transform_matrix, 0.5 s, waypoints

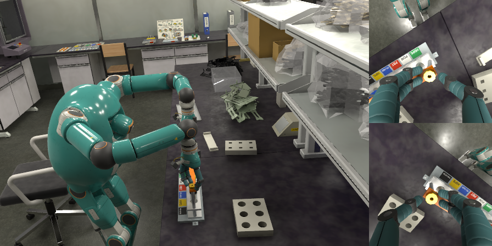R 544 -325 973, 0 0 -100, -75 66 0, 31, tips 0 -25 146, 12 23 147, -12 24 147. L 474 24 972, 0 0 -100, 37 93 0, 30, tips 0 24 145, 12 -23 147, -12 -23 147. Base. Camera 764 -1328 1702, -20 89 -42, 98 19 -8
right matrix: -0.661 -0.751 0.001 0.544 -0.751 0.661 -0.002 -0.325 0.001 -0.002 -1.000 0.973; gripper: 0.031; thumb: 0.000 -0.025 0.146; index: 0.012 0.023 0.147; middle: -0.012 0.024 0.147
left matrix: -0.929 0.371 0.001 0.474 0.371 0.929 0.005 0.024 0.001 0.005 -1.000 0.972; gripper: 0.030; thumb: 0.000 0.024 0.145; index: 0.012 -0.023 0.147; middle: -0.012 -0.023 0.147
base: 0.000 0.000 0.000

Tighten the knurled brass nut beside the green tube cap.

right matrix: -0.676 -0.737 0.000 0.543 -0.737 0.676 0.002 -0.325 -0.002 0.001 -1.000 0.972; gripper: 0.017; thumb: 0.000 -0.019 0.146; index: 0.012 0.014 0.147; middle: -0.012 0.018 0.147
left matrix: -0.937 0.351 0.001 0.474 0.351 0.937 0.004 0.024 0.001 0.004 -1.000 0.972; gripper: 0.024; thumb: 0.000 0.020 0.145; index: 0.012 -0.019 0.146; middle: -0.012 -0.019 0.146
